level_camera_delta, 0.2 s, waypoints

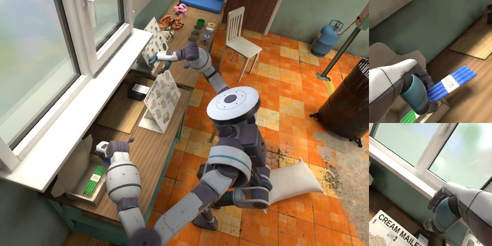R -53 933 1171, -42 91 4, -90 -42 9, 31, tips 22 32 153, 30 84 155, 6 84 155. L -275 1203 693, 0 100 2, 86 1 -51, 42, tips 21 -20 154, 30 -83 155, 5 -81 154. Base. Camera 1328, 10 77 63, 99 -13 0

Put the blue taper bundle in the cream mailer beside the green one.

R500500500500500500499t500500500m500500500 L477499455499490499485t503470494i499518495m500509497 B500500500
